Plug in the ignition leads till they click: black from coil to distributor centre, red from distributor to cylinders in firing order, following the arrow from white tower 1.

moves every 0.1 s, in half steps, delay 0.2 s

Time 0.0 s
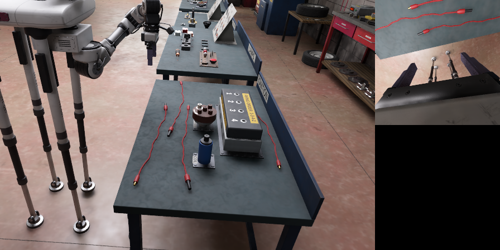C531 R467605565500600501495501400110e436576644

hold
B496498500
B487493500
B474487500
B461481500
B451476499
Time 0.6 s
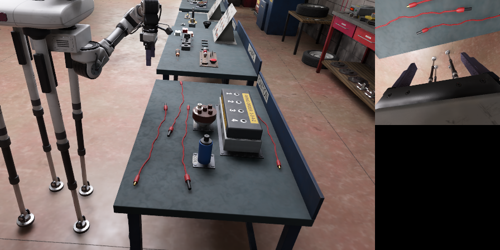C531 R464605563500600501495501400110e435576643

B446472499
B444471499
B446473500
B452476500
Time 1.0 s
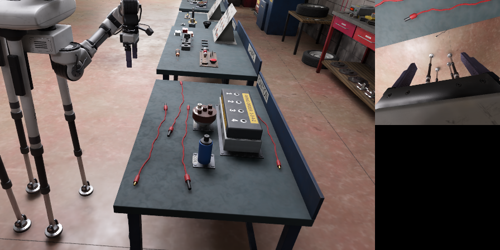C531 R443605554500600501495501400110e416576634

B461480500
B472486500
B485493500
hold
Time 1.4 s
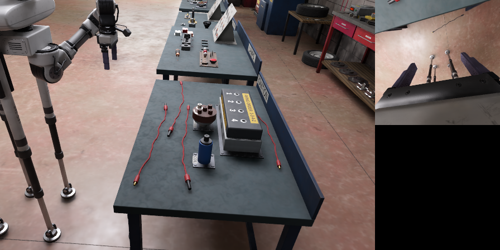C531 R423605545500600501495501400110e395576625

hold
hold
hold
hold
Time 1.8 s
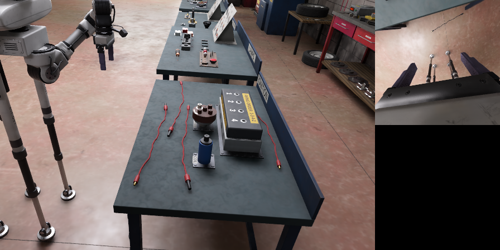C531 R421605545500600501495501400110e391576623

hold
hold
R498500500
R494504499497496503500
R491508496494492507500
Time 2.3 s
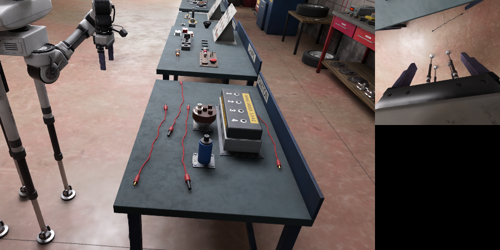C531 R421605544500600501495501400110e391576623

R485510494493488513500
R480512491490486516500
R474512488487482520500
R470514487486476523500
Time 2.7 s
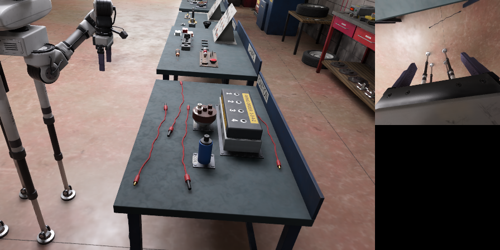C531 R419607543494600497502497400110e391577624

R464512485485472527500e486512517
R459510482484468533500
R454504479482464539500
R452498476481458545500
